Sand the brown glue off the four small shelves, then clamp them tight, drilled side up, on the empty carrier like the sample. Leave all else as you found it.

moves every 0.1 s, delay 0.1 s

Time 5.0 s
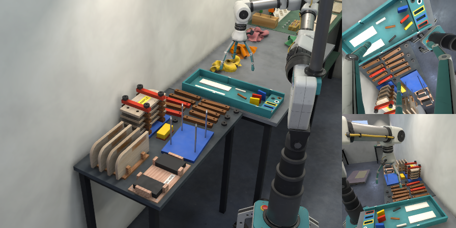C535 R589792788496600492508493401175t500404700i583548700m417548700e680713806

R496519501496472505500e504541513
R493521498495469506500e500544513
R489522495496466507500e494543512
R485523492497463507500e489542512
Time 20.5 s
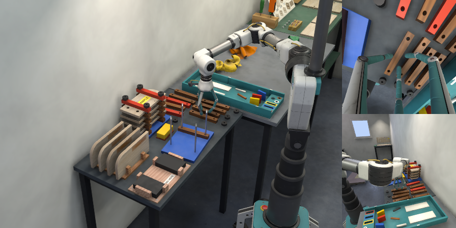C535 R547850760500600500553500585042t500473700i524513700m476514700e618755809

R501514499t500512500i489494500m511494500
R501507499t500502499i497498499m504498499
Rt500508496i491493495m509493495
Rt500515494i484487492m516487492
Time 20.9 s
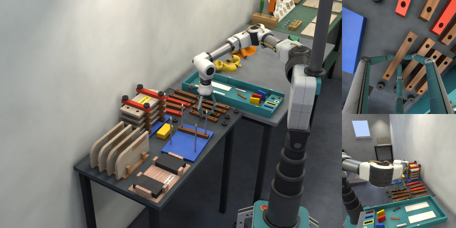C535 R547854760500600500553500585029t500477700i516511700m484511700e618757809

R501498499t500519493i481486491m518486491
R501487499500499500500t500521494i484486493m516485493
R501474499i489486495m511485495
R500456499500499500500t500519495i486487494m514487494
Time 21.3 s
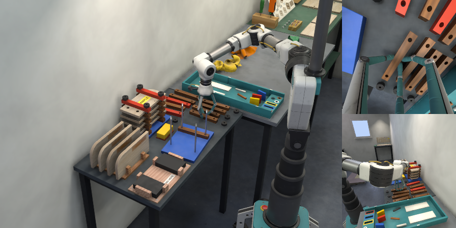C535 R548853761500600500552500585019t500478698i508510696m491510696e619756809

R500441498500499500500t500519494e507478504
R501432499500498499500
R501429498
R499432493500498499500
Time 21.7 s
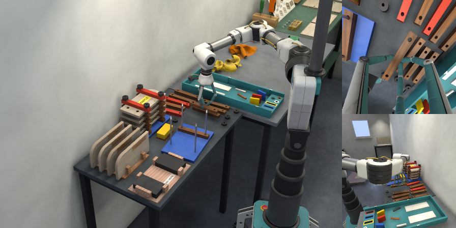C535 R547833760500600500551500586017t500478699i506509696m494509696e621748810

R495438486
R489451472501498500500
R484463459
R479474446500498500500e457487479
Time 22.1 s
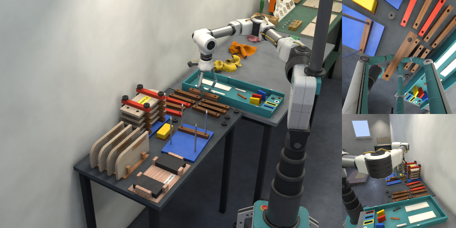C535 R545813755500600500549500587017t500478699i506509696m494509696e614742807

R476480439
R476483437500498500500
R476485439
R476485438500498500500
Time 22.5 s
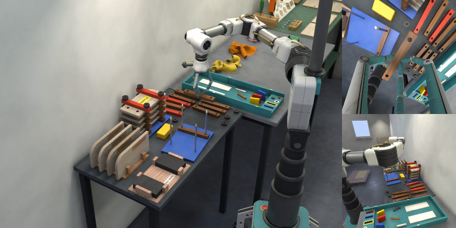C535 R537807735500600500547500588017t500478699i506509696m494509696e596738796

R476484437
R475484435
R475485436500498501500e460488454
R477491440
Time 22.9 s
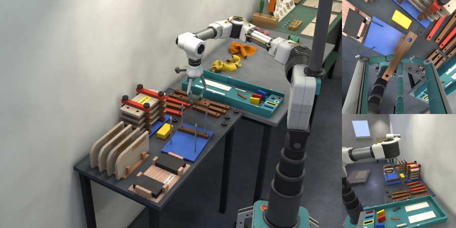C535 R528802713501600500546499589017t500478699i506509696m494509696e580735780

R480498448500498501500
R486509462
R491515476499499500500i490487494m511486494
R496513488
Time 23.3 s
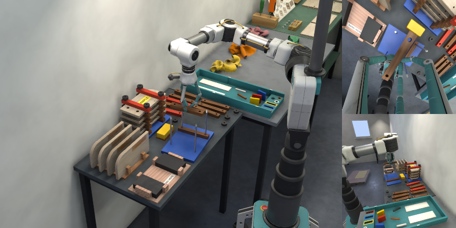C535 R522802696500600501544499590017t500478699i506509696m494509696e572735768

hold
hold
R501499498500500501500
hold
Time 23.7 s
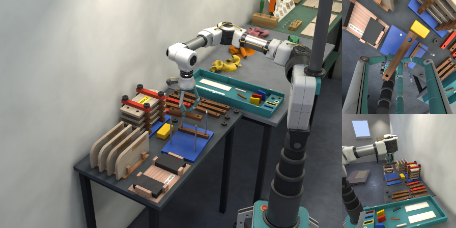C535 R521805694501600500544500590017t500478699i506509696m494509696e571736767

hold
R501498499
hold
hold
R499499494499499501500
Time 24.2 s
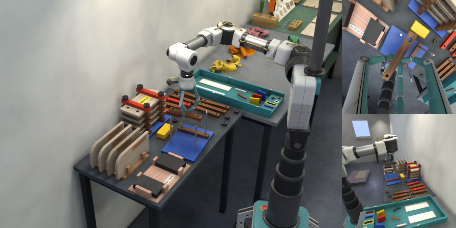C535 R521805694500600500544500590017t500478699i506509696m494509696e571736768

R496500488498499501500
R494502485497499501500
R494503485497499501500
R496504490
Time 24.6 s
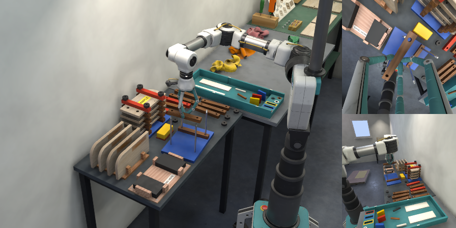C535 R519806690499600497543503590017t500478699i506509696m494509696e570737766

R499506494t500520494i490486494m510485494
R501513497500500501500
R501520498
R501532499
